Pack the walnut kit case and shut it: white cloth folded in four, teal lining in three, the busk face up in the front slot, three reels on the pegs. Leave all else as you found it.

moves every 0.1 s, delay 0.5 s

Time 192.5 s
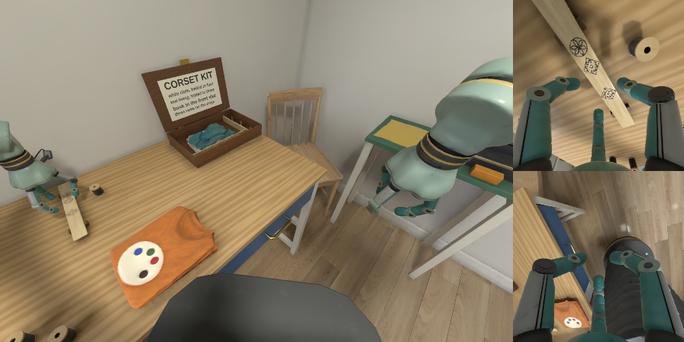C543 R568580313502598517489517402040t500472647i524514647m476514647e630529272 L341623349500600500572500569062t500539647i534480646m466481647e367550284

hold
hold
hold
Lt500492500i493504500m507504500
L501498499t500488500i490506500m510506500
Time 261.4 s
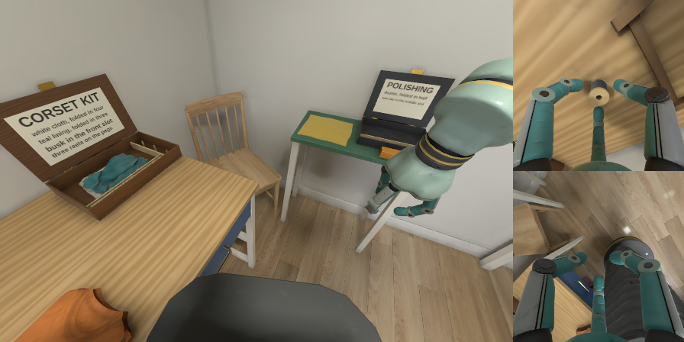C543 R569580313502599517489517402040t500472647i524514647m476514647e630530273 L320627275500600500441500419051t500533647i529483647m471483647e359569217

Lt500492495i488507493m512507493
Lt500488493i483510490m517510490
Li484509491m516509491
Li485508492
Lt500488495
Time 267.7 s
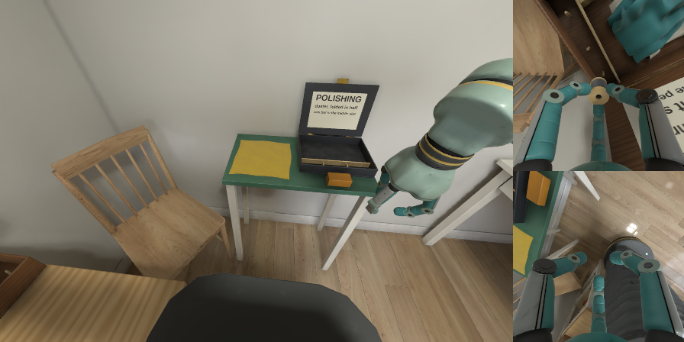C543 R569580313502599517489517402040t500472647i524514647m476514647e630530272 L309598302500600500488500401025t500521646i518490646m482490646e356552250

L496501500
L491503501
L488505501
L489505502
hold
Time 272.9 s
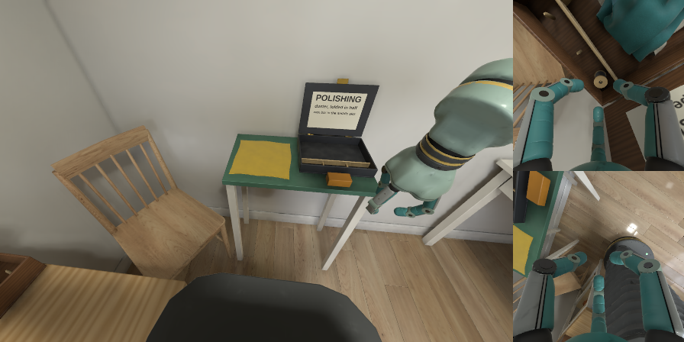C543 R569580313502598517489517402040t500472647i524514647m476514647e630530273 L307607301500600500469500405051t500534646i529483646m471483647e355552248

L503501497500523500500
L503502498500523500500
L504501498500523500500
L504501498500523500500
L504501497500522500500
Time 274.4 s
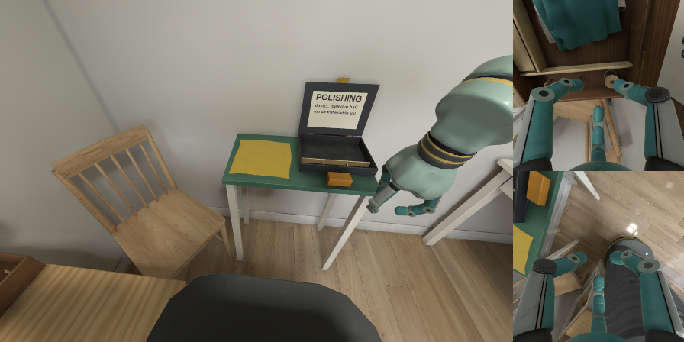C543 R569580313502599517489517402040t500472647i524514647m476514647e630529272 L311609299500600500404500472051t500534646i529483646m471483647e355551244

B495494520
L501498498 B490490535
B487486549
B484482561
B482480570
B480478576
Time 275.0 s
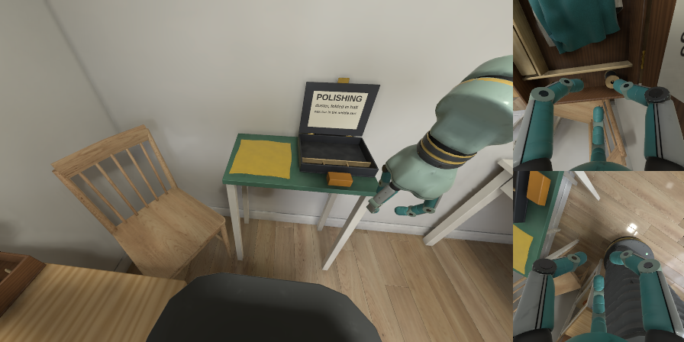C543 R569580313502599517489517402040t500472647i524514647m476514647e631529272 L311609298501600499404500473051t500534646i529483646m471483647e355551243

B480477578
B481477577
B482479573
B483482566
B486485555
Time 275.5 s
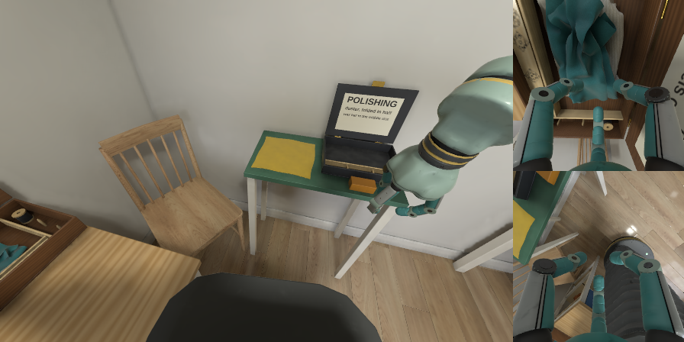C543 R569579313502598517489517402040t500472647i524514647m476514647e630529275 L311609298500600500404500473051t500534646i529483646m471483647e356551238

B489488542
B493492527
B496497513
B497499510
B492498520
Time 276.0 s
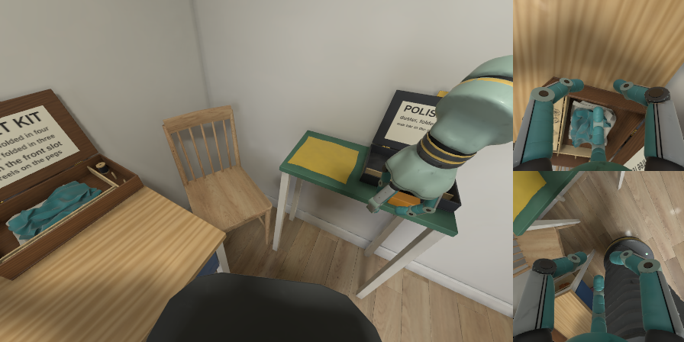C543 R568580313502598517489517402040t500472647i524514647m476514647e630529273 L311609299500600500404500473051t500534646i529483646m471483647e355551245

B486496536
B481494550
B477493561
B473491570
B471490576
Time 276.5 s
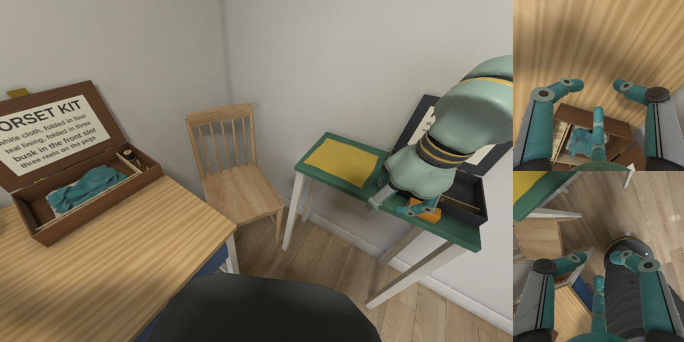C543 R568580313502599517489517402040t500472647i524514647m476514647e629529273 L311609299500600499404500473051t500534646i529483646m471483647e355551242

B471490578
B472491576
B474491571
B477492562
B481494551
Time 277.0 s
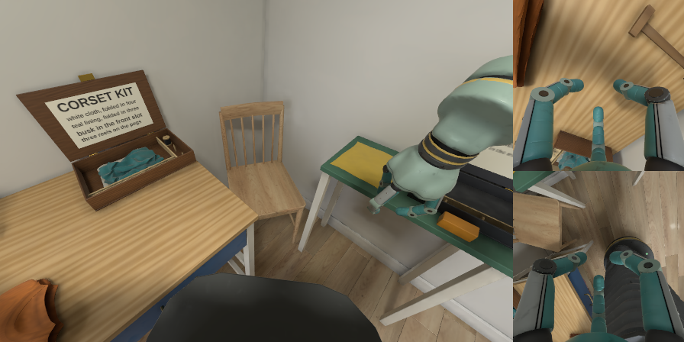C543 R569579313502598517489517402040t500472647i524514647m476514647e630529274 L311609298500600500404500473051t500534646i529483646m471483647e355551238

B486496537
B492498521
hold
hold
hold
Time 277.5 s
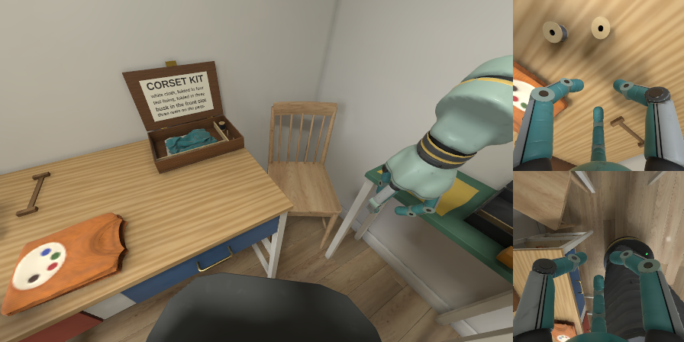C543 R569579313502598517489517402040t500472647i524514647m476514647e630530273 L311609299501600500404500473051t500534646i529483646m471483647e355551245

hold
hold
hold
hold
hold
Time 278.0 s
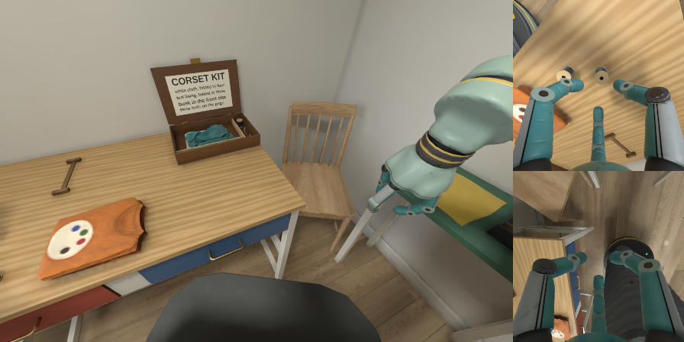C543 R569580313502599517489517402040t500472647i524514647m476514647e630529272 L311609299500600499404500473051t500534646i529483646m471483647e355551244

L499510499
L498522498
L497532498
L497534499
L498532499
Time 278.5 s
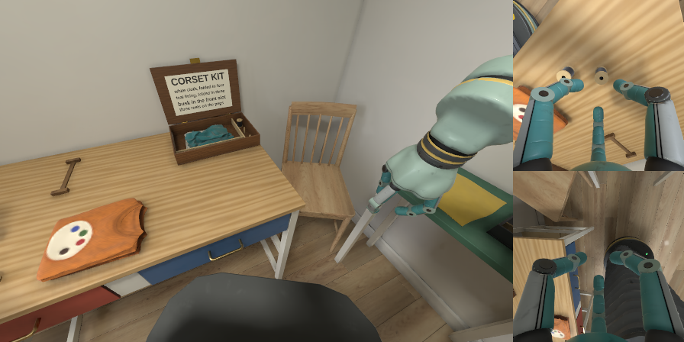C543 R569579313502598517489517402040t500472647i524514647m476514647e630529273 L311609299500600500404500473051t500534646i529483646m471483647e355551244

L499527499
L501516499
L501507499
hold
hold
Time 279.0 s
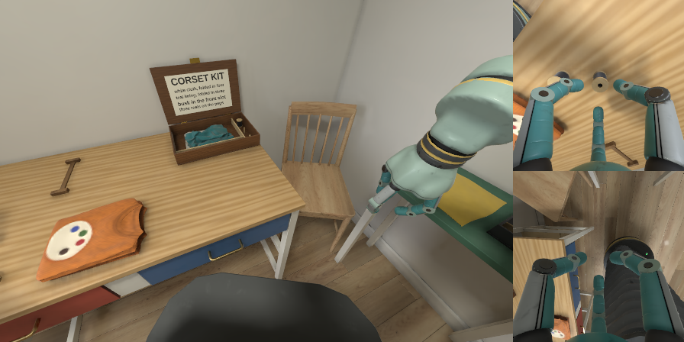C543 R569579313502599517489517402040t500472647i524514647m476514647e630529272 L310621299501600499404500473051t500534646i529483646m471483647e355552246

hold
Lt500497500i497502500m504502500
Lt500489500i490506500m510506500
Lm510506500
Lt500489500i490506500m510506500
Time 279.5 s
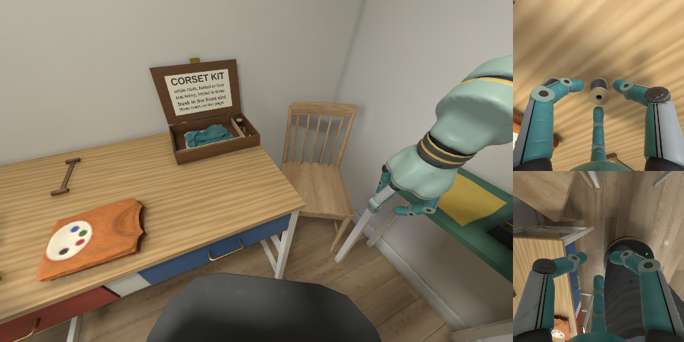C543 R569580313502598517489517402040t500472647i524514647m476514647e630529272 L310626299500600500404500473051t500534646i529483646m471483647e355553247

Lt500489500i490506500m510506500
Lt500498499i496502498m504503498
Lt500494496i491505494m510506494
Lt500489493i485509490m516509489
Li485508492m515509491
hold
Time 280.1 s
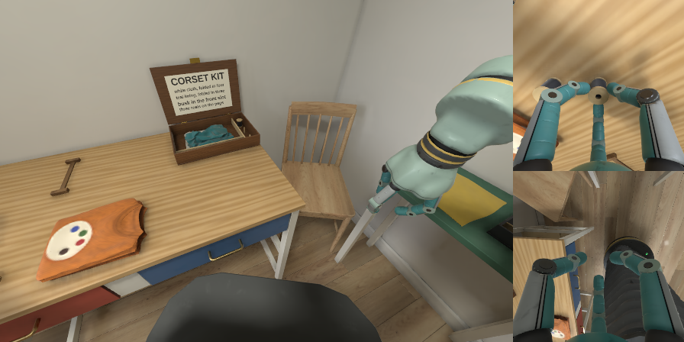C543 R569580313502599517489517402040t500472647i524514647m476514647e630529272 L310626299500600500404500473028t500522647i519489647m481489648e355553247

Lm513508493
hold
hold
L501486499
L501474499
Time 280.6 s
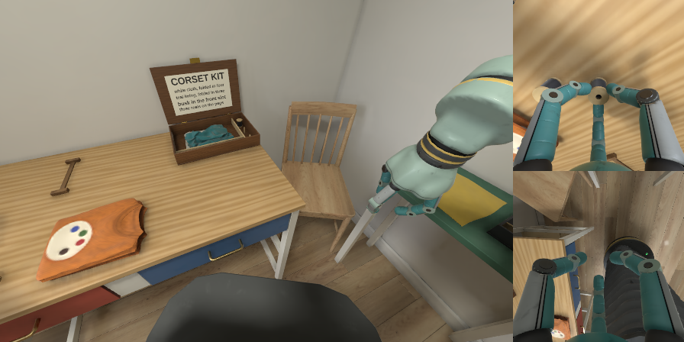C543 R569580313502599517489517402040t500472647i524514647m476514647e630529272 L310626299500600500404500473026t500521645i519490645m482490646e355553247

L501458499500501500500
L502451500500504500500
L502455500500511500500
L502465500500517500500
L502477500500522500500
L502484500500523500500
L503489500500524500500
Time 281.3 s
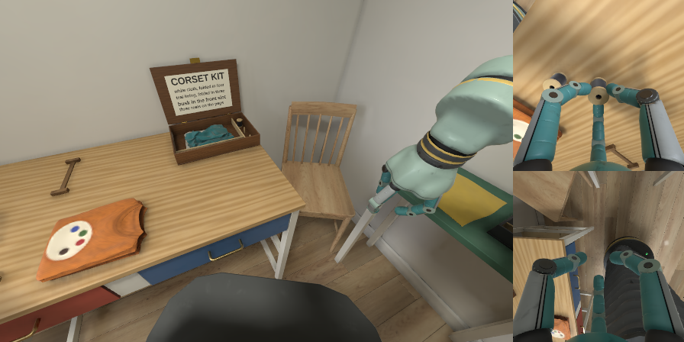C543 R569580313502599517489517402040t500472647i524514647m476514647e630529272 L310615299500600500403500475026t500521645i519490645m482489646e355551245

L503490500500523500500
L503492499500523500500
L503492499500523500500e499502502
L503493500500524500500
L503493500501524500500
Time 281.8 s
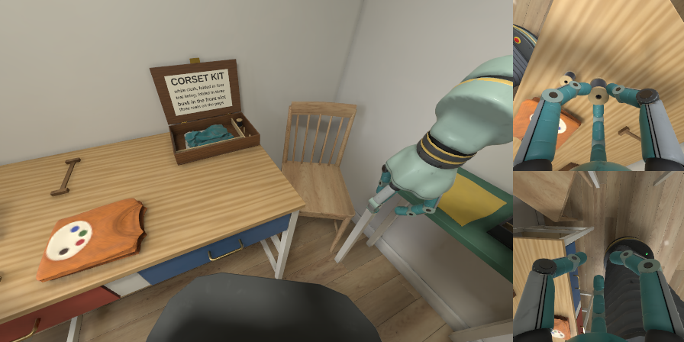C543 R569580313502599517489517402040t500472647i524514647m476514647e630529272 L310605299500600500400500504026t500521645i519490645m482489646e355549245

L503494500500524500500
L503494499500523500500
L503494499500523501500
L503494500501522501500
L502494500501520500500
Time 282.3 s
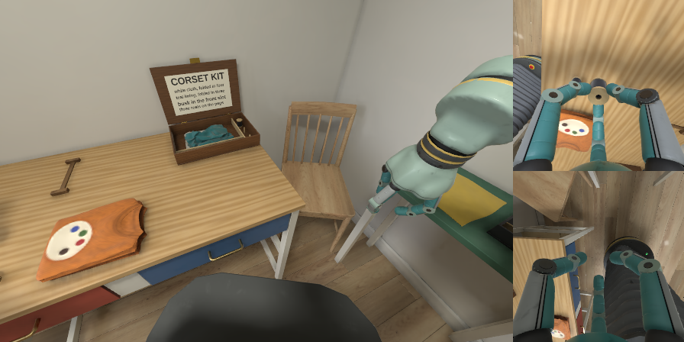C543 R569580313502599517489517402040t500472647i524514647m476514647e630529272 L311602300500600500408500538026t500521645i519490645m482489646e355549245

L502495500500515500500
L502496499500509500500i485506493m513509493
hold
hold
hold
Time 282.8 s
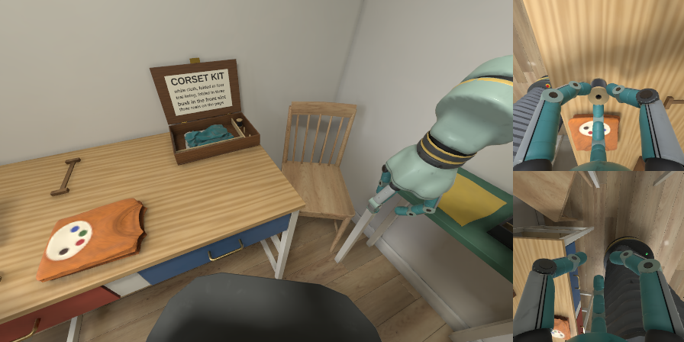C543 R569580313502599517489517402040t500472647i524514647m476514647e630529272 L312600300500600500425500567026t500521645i519490645m482489646e355548244

hold
B503500495
B508499486
B515498474
B521496463
B526495453
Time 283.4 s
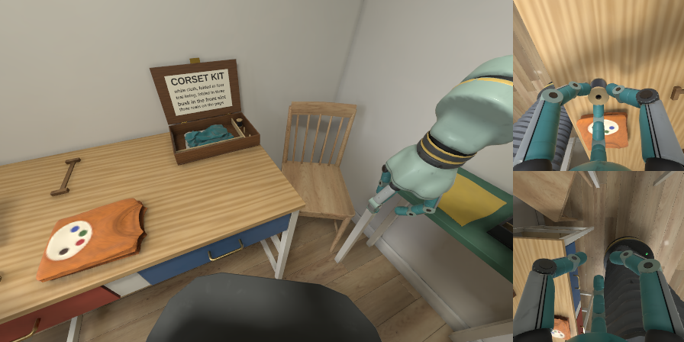C543 R569580313502599517489517402040t500472647i524514647m476514647e630529272 L312600300500600500431500572026t500521645i518490645m482490646e355548244

L502498501 B531494444
B536493436
Li486508493 B540492429
B543491423
B545491419
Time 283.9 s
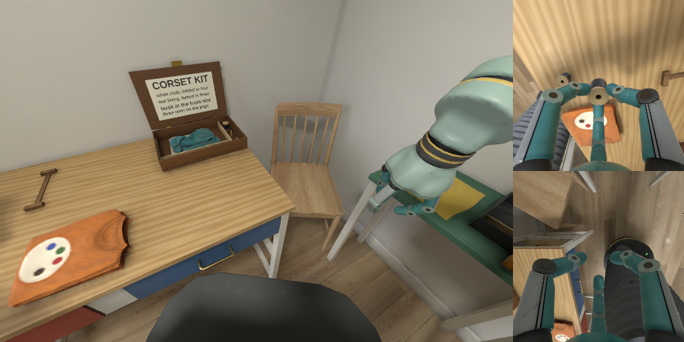C543 R569580314502598517489517402040t500472647i524514647m476514647e631530273 L313600300500600500431500572026t500521645i518490645m482490646e356548245

B547490416
B547490415
B547489415
B546490417
B544490420
